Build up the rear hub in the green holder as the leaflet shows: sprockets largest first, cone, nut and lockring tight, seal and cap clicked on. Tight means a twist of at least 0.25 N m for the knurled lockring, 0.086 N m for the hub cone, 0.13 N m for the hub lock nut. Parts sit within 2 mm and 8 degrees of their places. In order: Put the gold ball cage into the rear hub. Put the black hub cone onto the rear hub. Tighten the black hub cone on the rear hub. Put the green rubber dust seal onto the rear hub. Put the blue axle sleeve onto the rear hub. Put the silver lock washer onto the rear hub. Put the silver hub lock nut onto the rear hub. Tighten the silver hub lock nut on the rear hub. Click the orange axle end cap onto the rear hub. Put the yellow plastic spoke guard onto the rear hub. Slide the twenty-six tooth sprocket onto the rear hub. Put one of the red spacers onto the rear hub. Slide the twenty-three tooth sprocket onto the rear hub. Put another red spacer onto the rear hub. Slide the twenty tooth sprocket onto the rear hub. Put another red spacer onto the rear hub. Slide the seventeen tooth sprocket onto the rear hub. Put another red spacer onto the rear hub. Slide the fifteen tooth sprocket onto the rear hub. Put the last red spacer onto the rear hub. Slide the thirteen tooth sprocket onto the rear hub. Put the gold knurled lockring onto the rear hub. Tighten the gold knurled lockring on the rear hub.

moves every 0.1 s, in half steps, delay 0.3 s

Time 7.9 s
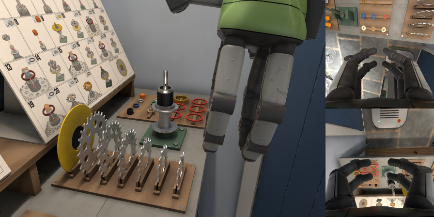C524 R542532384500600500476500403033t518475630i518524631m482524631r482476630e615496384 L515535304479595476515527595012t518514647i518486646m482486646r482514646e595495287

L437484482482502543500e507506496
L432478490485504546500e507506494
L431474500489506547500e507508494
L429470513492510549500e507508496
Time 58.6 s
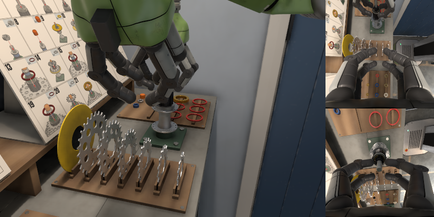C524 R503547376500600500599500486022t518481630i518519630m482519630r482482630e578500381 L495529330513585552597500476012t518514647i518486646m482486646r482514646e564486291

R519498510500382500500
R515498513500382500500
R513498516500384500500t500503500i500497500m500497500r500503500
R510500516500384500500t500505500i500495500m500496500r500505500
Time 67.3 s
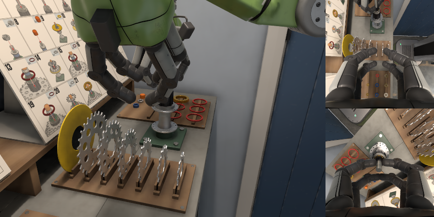C524 R500548384500600500419501441010t519487630i518513630m482505629r482494629e574508384 L495529330513585552597500476012t518514647i518486646m482486646r482514646e564486291

R507500503500528500500
hold
R502500502
R502500502500506500500
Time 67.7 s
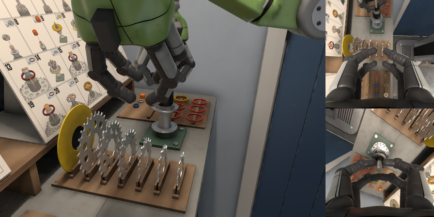C524 R502547384500600500403500474011t519487630i518514631m482505629r482495629e575509384 L495529330513585552597500476012t518514647i518486646m482486646r482514646e564486291

R507500503500534500500
R513500501500562500500e508500500
R511500502502552500500
hold
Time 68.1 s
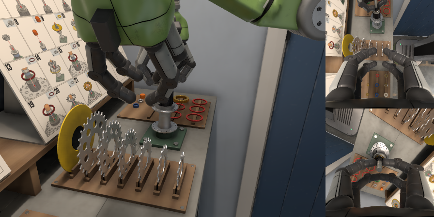C524 R503547384500600500401500488011t519486630i518514631m482505629r482495629e575510384 L495529330513585552597500476012t518514647i518486646m482486646r482514646e564486291

Rt500513492i500478484
L503498504498500500500
hold
hold
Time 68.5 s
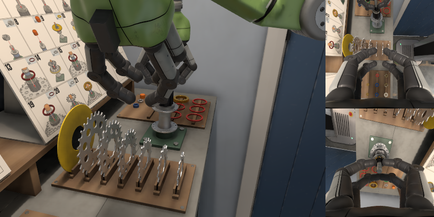C524 R503547384501600500400501505010t519487630i518513631m482505629r482495629e576509384 L495529330513584552597500476012t518514647i518486646m482486646r482514646e564485291

Rt500510494i500483489m500486491r500514491
R504498507t500503498i500493497m500495497r500505497
Rt500499500i500501500m500500501r500500501
Rt500498500m500501500r500499500
R503498505t500498500i500502500m500502500r500499500
Rt500497500i500502500m500502499r500498499
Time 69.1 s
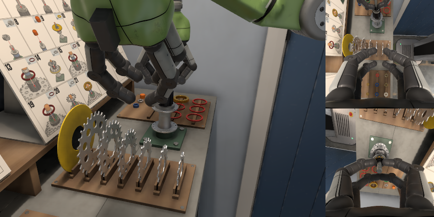C524 R503547384501600501400501505012t519486630i518514632m482506630r482493630e576509384 L495529330513585551597500476012t518514647i518486646m482486646r482514646e564485291

Rt500494500i500505499m500507499r500493499
Rt499492501i500509499m500512501r500487501
Rt499495500i500506499m500512501
Rt499499500i500502499r500492501
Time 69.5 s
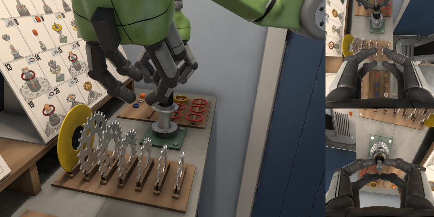C524 R504547385501600500400501505021t519481630i518518631m482510629r482489629e576509384 L495529331513585551597500476012t518514647i518486646m482486646r482514646e564485291

Rm500504501
R502494502t500501500
R501474506498500502500i500499500
R499454513498498502500
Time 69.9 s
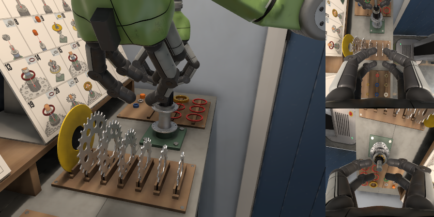C524 R503547384501600500400501505028t518478631i518522630m482520630r482480630e576509384 L495529330513585551597500476012t518514647i518486646m482486646r482514646e564485291

R497454515500486502500
R497470517500468500500t500497500i500502500m500503500r500497500
R495480517500442500500t500494500i500506500m500506500r500494500
R494482522500420500500m500506500r500494500
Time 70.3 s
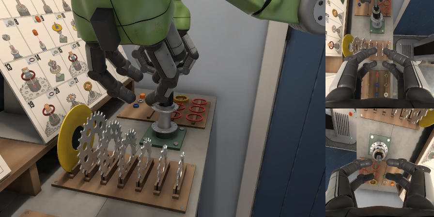C524 R503540386499600500400499501027t518479631i518521630m482521631r482479630e575506385 L495529330513585551597500476012t518514647i518486646m482486646r482514646e564485291

R492482532502406500500i500504500
R490484541502400500500
R491494545500400500500
R493506542500402502500
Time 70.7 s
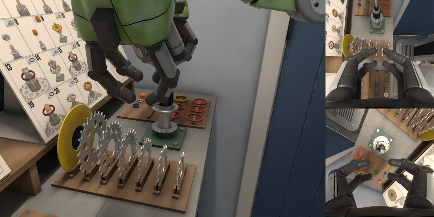C524 R501536392500600500417500444038t518473631i518527630m482527631r482473631e574501387 L495529330513585551597500476012t518514647i518486646m482486646r482514646e564485291

R493518542500400502500
R494526540502398502500
R494534542502398500500
R494540542500396502500
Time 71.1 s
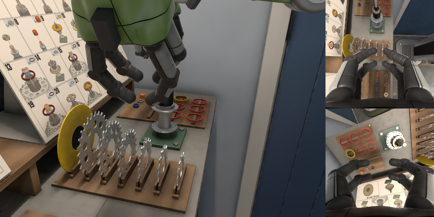C524 R499538400499600499465499406038t518473631i518527630m482527631r482473631e573498390 L495529330513585551597500476012t518514647i518486646m482486646r482514646e564485291

R496542542500396502500
R497544535500400502500
R498542529502418502500
R499542523502436502500
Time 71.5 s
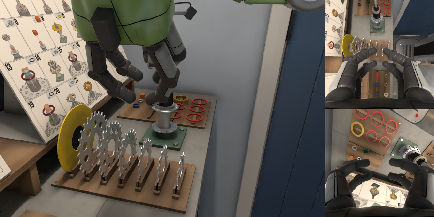C524 R498546408500600499536499407038t518473631i518527630m482527631r482473631e572498393 L495529330513585551597500476012t518514647i518486646m482486646r482514646e564485291

R499560523502436502500
R497580523500426502500
R498580519500430502500
R499564513500442502500
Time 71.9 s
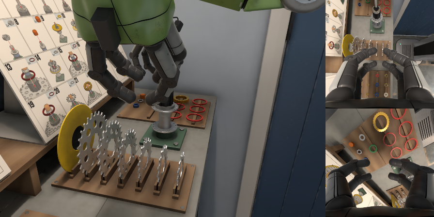C524 R497556414500600500579500438038t518473631i518527630m482527631r482473631e572499395 L495529330513585551597500476012t518514647i518486646m482486646r482514646e564485291

R501536506500466502500
R502514502500486502500
hold
hold
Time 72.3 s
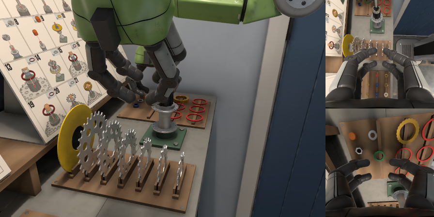C524 R496569417500600499597499475038t518473631i518527630m482527631r482473631e570501397 L495529330513585551597500476012t518514647i518486646m482486646r482514646e564485291

R504506497
R504518497
R504524497502502500500
R502522500t500504500i500497500m500497500r500503500
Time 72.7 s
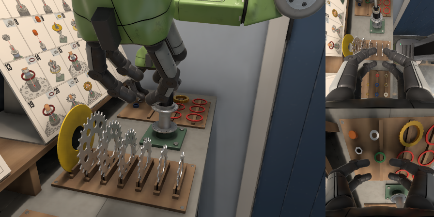C524 R496570417500600499597500476038t518473631i518527630m482527631r482473631e571501397 L495529330513585551597500476012t518514647i518486646m482486646r482514646e564485291

R502516500t500510500i500492500m500491500r500508500
R502510500t500507500i500494500m500494500r500506500
Rt500501499i500497499m500497498r500503499 L504498499
Rt500497500i500498500m500498500r500502500
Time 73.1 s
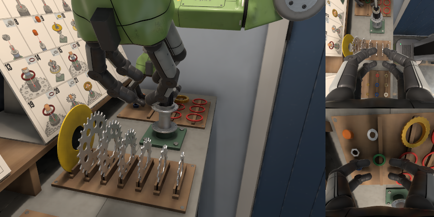C524 R496575417500600500597500475032t518477631i518525631m482524631r482475631e570502397 L495529330513585551597500476012t518514647i518486646m482486646r482514646e564485291

Rt500495500i500495500m500495500r500505500
Rm500496501
Rt500498500i500495500m500496500r500505500
Rt500504499i500498499m500498499r500502499
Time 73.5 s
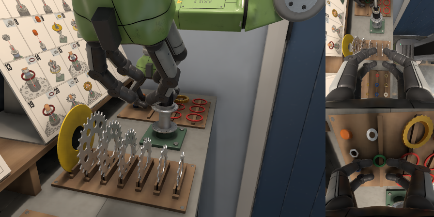C524 R496576417500600500597500475027t518477630i518520630m482519630r482480630e570502396 L496529330513585551597500476012t518514647i518486646m482486646r482514646e564485291

Rt500508499i500496498m500495498r500504498
Rt500507500i500499500m500499500r500501500
Rt500502500i500498500m500499500r500501500
Rt500503498i500494498m500497499r500503499
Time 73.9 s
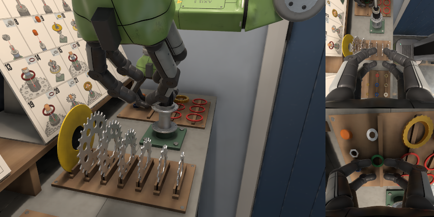C524 R496575417500600500597500475022t518478630i518516630m482515630r482485630e570502397 L495529330513585551597500476012t518514647i518486646m482486646r482514646e564485291

Rt500505497i500490496m500494497r500507497
Rt500506497m500494497
Rt500508497i500489496m500494498r500506498
R502496500
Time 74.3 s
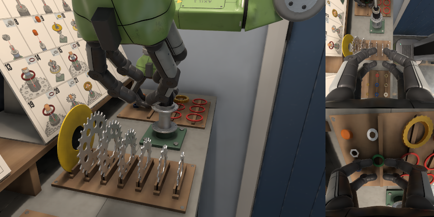C524 R496575417500600500597500475022t518478631i518516630m482511628r482490628e570502396 L496529330513585551597500476012t518514647i518486646m482486646r482514646e564485291

R502486500i500490496m500498500
R502462498t500507497i500492497m500500501r500499501
R503436493t500505497i500494497m500502501r500498501
R504416481i500495498m500503502r500497502
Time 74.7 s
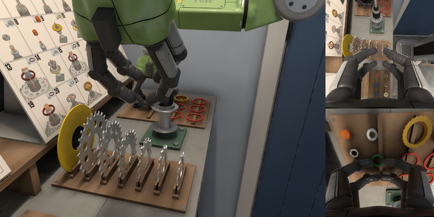C524 R496574417500600500597500475020t518479632i518515631m482507627r482493627e571502396 L495529330513585551597500476012t518514647i518486646m482486646r482514646e564485291

R507408466t500504498i500496499m500504502r500497502
R510410451t500503498i500497498r500497501
R510414441m500503501r500497501
R511420434i500497499
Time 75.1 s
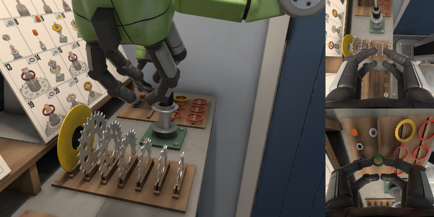C524 R497557412499600501597501475020t518480631i518516632m482510629r482490629e573500395 L496529330513585551597500476012t518514647i518486646m482486646r482514646e564485291

R512420430t500502499i500497499r500498501
R514428428
R514440421i500496498r500500501
R515470415i500495497m500499499r500501499
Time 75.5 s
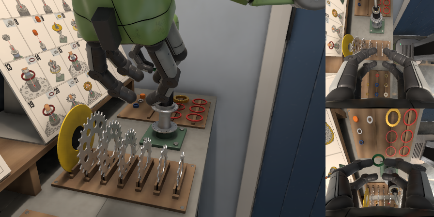C524 R499543401499600501597501475020t518480631i518516632m482512630r482488630e575495390 L495529330513585551597500476012t518514647i518486646m482486646r482514646e564485291

R516494411t500503499i500494497r500502499
R514510421
R512514438m500498499
R507510466
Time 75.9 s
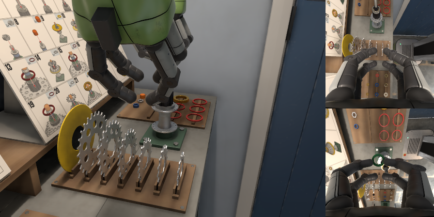C524 R501536382499600501597501475020t518479631i518516631m482512629r482488629e576493384 L496529330513585551597500476012t518514647i518486646m482486646r482514646e564485291

R503502487m500499500
R502498500498500500500
Ri500495498
Ri500496498m500501500
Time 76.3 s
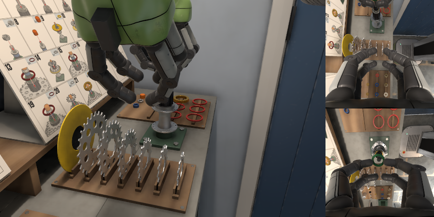C524 R502538375500600501597500475020t518479631i518516631m482510629r482489629e577495381 L495529330513585551597500476012t518514647i518486646m482486646r482514646e564485291

R504500501r500499500
R506504501
R504516501i500497499m500501501
R504526499
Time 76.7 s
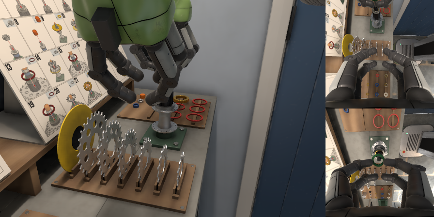C524 R502538375500600500597500475020t518479631i518516631m482511629r482489629e577495381 L495529330513585551597500476012t518514647i518486646m482486646r482514646e564485291

R502530500i499496498
R502526500
R502520502
R502514502i499496498
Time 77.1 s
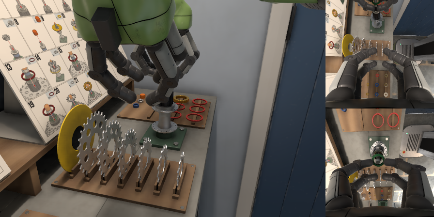C524 R503543375500600500597500475020t518480631i518516632m482512630r482488629e578497381 L495529330513585551597500476012t518514647i518486646m482486646r482514646e564485291

R502510502
R502508500
R502510500
R502512500t500502499i499497499
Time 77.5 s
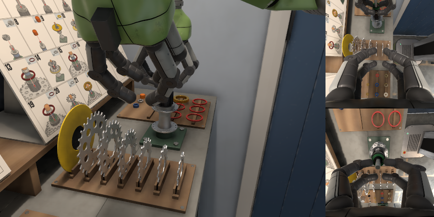C524 R503546375500600500597500475020t518479631i518516631m482512630r482488629e578499381 L495529330513585551597500476012t518514647i518486646m482486646r482514646e564485291

Rt500501500i500499500
R502502502t500499500i500501500
R504500501t500498500m500502500r500498500
Rt500497500i500503500m500503500r500497500
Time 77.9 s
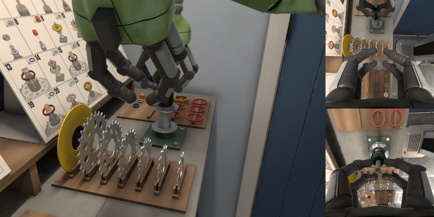C524 R503548375500600500597500475021t518479631i518516632m482512630r482488629e578500381 L496529330513585551597500476012t518514647i518486646m482486646r482514646e564485291

Rt500497500i500503500m500504500r500496500
Rt500495500i500507500m500508500r500492500
Rt500493501i500509500m500512501r500488501
Rt500496500i500508499
Rt500499500m500507500r500493501
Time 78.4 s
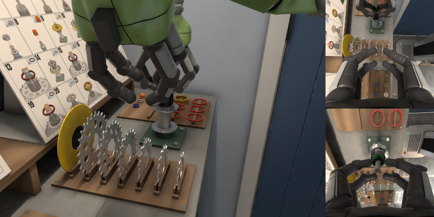C524 R503548375500600500597500475026t518476631i518519631m482515630r482485629e579500381 L495529330513585551597500476012t518514647i518486646m482486646r482514646e564485291

R500494502
R499472506t500501499m500502500
R499448515500502500500
R497448525500512500500
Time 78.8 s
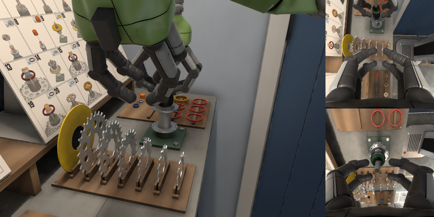C524 R503548375500600500597500475039t518472631i518527631m482526630r482474630e579500381 L495529330513585551597500476012t518514647i518486646m482486646r482514646e564485291

R495462534500526500500t500504500i500497500m500497500r500503500
R488472551500540500500t500506500i500495500m500495500r500505500
R484476569500550500500
R477488586500562498500i500495500m500495500r500504500
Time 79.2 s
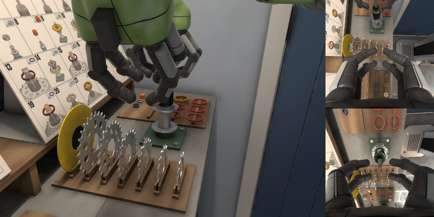C524 R502540379500600500595500470039t518473630i518527631m482527631r482474630e577496383 L495529330513585551597500476012t518514647i518486646m482486646r482514646e564485291

R471504596500570498500t500502500
R467532595500574500500
R467556589500576502500t500499500i500498499m500498499r500502499
R469574578502578502500t500501499i500494498m500494498r500506498
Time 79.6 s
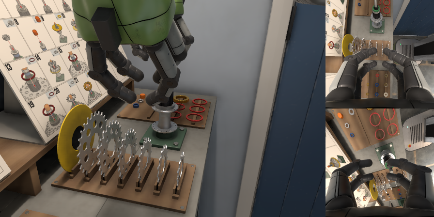C524 R498536394501600499577499436028t518478630i518522631m482521630r482479630e571494389 L495529330513585551597500476012t518514647i518486646m482486646r482514646e564485291

R472582569502578502500t500499500i500499500m500499500r500501500
R477592554500566502500t500502499i500497499m500497499r500503499
R484600540501552504500t500501501i500503501m500503501r500497501
R493592524503540504500i500502501
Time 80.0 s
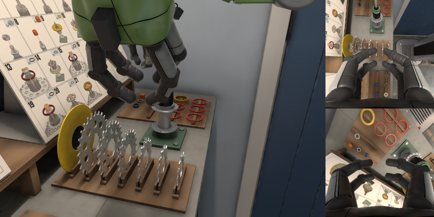C524 R491548411501600499533499406023t518479630i518518629m482517629r482482629e564498396 L495529330512585551597500476012t518514647i518486646m482486646r482514646e564485291

R497572513503530504500
R501540504501518504500
R502514500
hold
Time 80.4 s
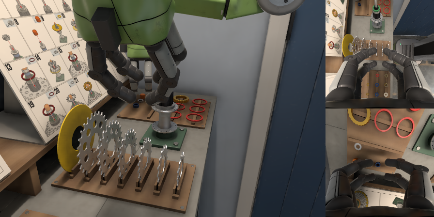C524 R488567419501600500498500400023t518480631i518519630m482519630r482481630e562500399 L495529330512585551597500476012t518514647i518486646m482486646r482514646e564485291

hold
R502510498
R502520498
R504526497
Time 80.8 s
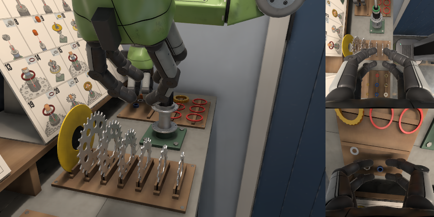C524 R488571419500600500493500400024t518480631i518520630m482520630r482480630e562501399 L496529330513585551597500476012t518514647i518486646m482486646r482514646e564485291

R502522500t500504500i500497500m500498500r500502500
R502516500t500506500i500495500m500496500r500504500
R502508500
R504504499t500504500i500495500m500496500r500504500
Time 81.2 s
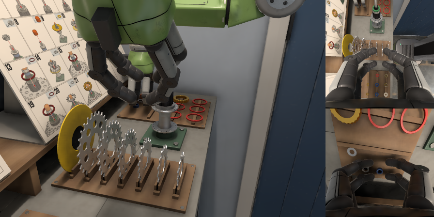C524 R488575419500600500493500400023t518480631i518520630m482520630r482480630e562501399 L495529330513585551597500476012t518514647i518486646m482486646r482514646e564485291

Ri500495500m500496500r500504500
Rt500502500i500495500m500496501r500504501
Rt500503500m500498501r500502501
Rt500501500i500499500m500499500r500501500
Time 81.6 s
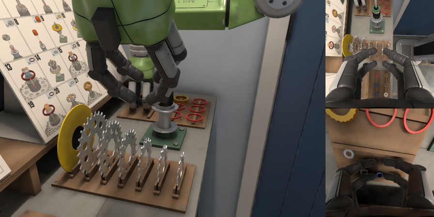C524 R488577419500600500493500400011t518487631i518513631m482515630r482485630e562501399 L496529330513585551597500476012t518514647i518486646m482486646r482514646e564485291

Rt500500499i500498499m500496498r500503498
Rt500501498i500495497m500493496r500507496
Rt500503497i500493496m500491495r500509495
Rr500508496
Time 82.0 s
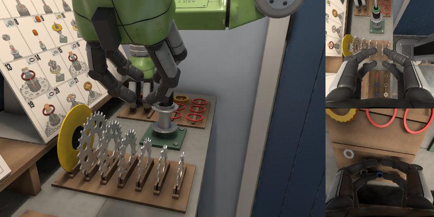C524 R488577419500600500493500400006t518489631i518510630m482514631r482485631e562501399 L496529330513585551597500476012t518514647i518486646m482486646r482514646e564485291

hold
hold
R502494500
R502484500
